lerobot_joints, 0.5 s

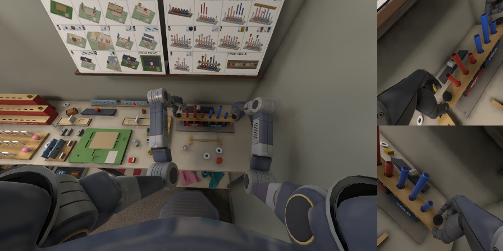R joints 20 27 -11 84 17 -75 -18, 574 -255 110, 0 0 -100, 98 19 0, 21, tips 15 21 124, 15 72 126, 6 43 74, -10 40 66, -21 39 59. L joints -38 36 41 84 -7 -78 -27, 576 78 135, 0 0 -100, -93 38 0, 26, tips 15 -18 125, 15 -75 126, 7 -44 74, -10 -40 66, -22 -39 59. Torso joints 651. Base. Camera 105 1 700, 56 2 -83, 3 -100 0
{"right_j1.pos": 20.0, "right_j2.pos": 27.1, "right_j3.pos": -11.5, "right_j4.pos": 83.9, "right_j5.pos": 16.8, "right_j6.pos": -75.2, "right_j7.pos": -18.0, "right_grip.pos": 22, "right_thumb_x.pos": 14.6, "right_thumb_y.pos": 21.2, "right_thumb_z.pos": 124.2, "right_index_x.pos": 15.5, "right_index_y.pos": 71.9, "right_index_z.pos": 125.6, "right_middle_x.pos": 6.1, "right_middle_y.pos": 43.5, "right_middle_z.pos": 73.9, "right_ring_x.pos": -10.0, "right_ring_y.pos": 40.3, "right_ring_z.pos": 66.0, "right_little_x.pos": -21.0, "right_little_y.pos": 38.7, "right_little_z.pos": 59.3, "left_j1.pos": -38.0, "left_j2.pos": 36.3, "left_j3.pos": 41.1, "left_j4.pos": 83.6, "left_j5.pos": -7.4, "left_j6.pos": -77.6, "left_j7.pos": -27.1, "left_grip.pos": 27, "left_thumb_x.pos": 15.3, "left_thumb_y.pos": -18.4, "left_thumb_z.pos": 124.6, "left_index_x.pos": 15.2, "left_index_y.pos": -74.9, "left_index_z.pos": 125.6, "left_middle_x.pos": 6.5, "left_middle_y.pos": -43.7, "left_middle_z.pos": 74.0, "left_ring_x.pos": -9.7, "left_ring_y.pos": -40.1, "left_ring_z.pos": 65.8, "left_little_x.pos": -21.6, "left_little_y.pos": -39.4, "left_little_z.pos": 59.3, "t1.pos": 650.8, "forward.pos": 0.0, "left.pos": 0.0, "turn_left.pos": 0.0}

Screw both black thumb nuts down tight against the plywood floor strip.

{"right_j1.pos": 19.9, "right_j2.pos": 27.3, "right_j3.pos": -11.4, "right_j4.pos": 83.7, "right_j5.pos": 17.1, "right_j6.pos": -75.2, "right_j7.pos": -17.9, "right_grip.pos": 0, "right_thumb_x.pos": 15.6, "right_thumb_y.pos": 37.6, "right_thumb_z.pos": 121.5, "right_index_x.pos": 16.7, "right_index_y.pos": 52.2, "right_index_z.pos": 122.3, "right_middle_x.pos": 5.8, "right_middle_y.pos": 43.8, "right_middle_z.pos": 73.7, "right_ring_x.pos": -10.0, "right_ring_y.pos": 40.3, "right_ring_z.pos": 65.0, "right_little_x.pos": -20.6, "right_little_y.pos": 38.8, "right_little_z.pos": 59.3, "left_j1.pos": -38.0, "left_j2.pos": 36.3, "left_j3.pos": 41.1, "left_j4.pos": 83.7, "left_j5.pos": -7.4, "left_j6.pos": -77.6, "left_j7.pos": -27.1, "left_grip.pos": 27, "left_thumb_x.pos": 15.4, "left_thumb_y.pos": -18.1, "left_thumb_z.pos": 124.6, "left_index_x.pos": 15.2, "left_index_y.pos": -75.0, "left_index_z.pos": 125.6, "left_middle_x.pos": 6.5, "left_middle_y.pos": -43.7, "left_middle_z.pos": 74.1, "left_ring_x.pos": -9.8, "left_ring_y.pos": -40.4, "left_ring_z.pos": 65.1, "left_little_x.pos": -21.6, "left_little_y.pos": -39.6, "left_little_z.pos": 59.3, "t1.pos": 650.8, "forward.pos": 0.0, "left.pos": 0.0, "turn_left.pos": 0.0}
